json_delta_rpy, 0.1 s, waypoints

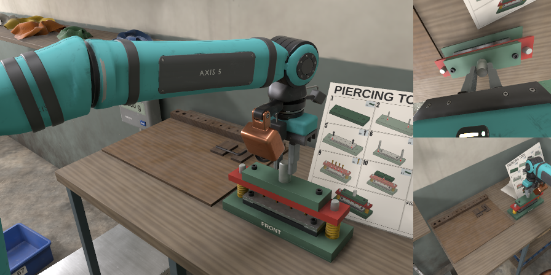R 573 -335 151, 0 0 -100, -34 -94 0, 24. Base. Camera -111 -486 572, 81 39 -45, 40 -91 -6

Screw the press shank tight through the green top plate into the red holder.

{"arm": {"position": {"x": -0.2, "y": 0.2, "z": 0.6}, "rotation": {"roll": 0.1, "pitch": 0.1, "yaw": -0.4}, "grip": 0.00}, "base": {"forward": 0.6, "left": 0.1, "turn_left": 0.0}}
